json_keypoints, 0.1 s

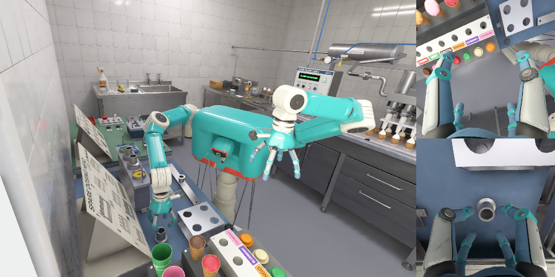R 536 -20 89, 0 0 -100, 94 34 1, 56, tips 0 -35 123, 35 0 123, 0 34 123, -35 0 123. L 391 322 417, 0 0 -100, 0 -100 0, 126, tips 0 73 123, 73 0 123, 0 -73 123, -73 0 123. Base. Camera 988 439 736, -79 -48 -39, -55 83 8
{"right": {"points": [535.7, -20.0, 209.0, 500.5, -32.3, 88.8, 572.0, -6.7, 89.2], "thumb": [0.0, -34.9, 123.0], "index": [34.7, 0.0, 122.6], "middle": [0.0, 34.4, 123.3], "ring": [-34.9, 0.0, 123.3]}, "left": {"points": [391.0, 322.1, 537.1, 390.7, 249.0, 417.1, 390.7, 395.1, 417.1], "thumb": [0.0, 72.7, 123.1], "index": [72.8, 0.0, 123.1], "middle": [0.0, -72.8, 123.1], "ring": [-72.8, 0.0, 123.1]}, "base": [0.0, 0.0, 0.000]}

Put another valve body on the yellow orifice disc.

{"right": {"points": [535.4, -20.4, 202.5, 500.5, -32.6, 82.2, 571.8, -7.1, 82.8], "thumb": [0.0, -35.0, 123.0], "index": [34.8, 0.0, 122.6], "middle": [0.0, 34.9, 123.8], "ring": [-35.2, 0.0, 123.3]}, "left": {"points": [390.5, 321.9, 537.3, 390.4, 248.8, 417.3, 390.4, 394.9, 417.3]}, "base": [-0.2, 0.0, 0.000]}
